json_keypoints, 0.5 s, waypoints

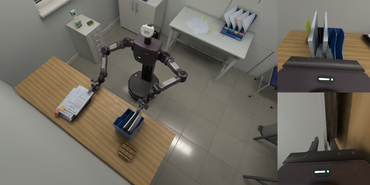R 729 -356 853, 100 -8 0, 0 0 -100, 36. L 740 235 1026, 92 -15 -37, -17 -99 -2, 9. Base. Camera 1116 398 2256, -41 -18 -89, -46 89 3
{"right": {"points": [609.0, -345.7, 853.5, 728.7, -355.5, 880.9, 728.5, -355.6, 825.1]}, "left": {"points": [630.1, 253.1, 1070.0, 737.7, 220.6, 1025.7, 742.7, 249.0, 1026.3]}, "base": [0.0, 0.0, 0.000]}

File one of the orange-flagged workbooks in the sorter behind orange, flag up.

{"right": {"points": [609.2, -345.3, 853.5, 728.8, -355.2, 863.1, 728.8, -355.3, 843.1]}, "left": {"points": [630.0, 253.0, 1070.2, 736.4, 213.1, 1025.7, 743.9, 256.3, 1026.5]}, "base": [0.1, 0.0, 0.000]}
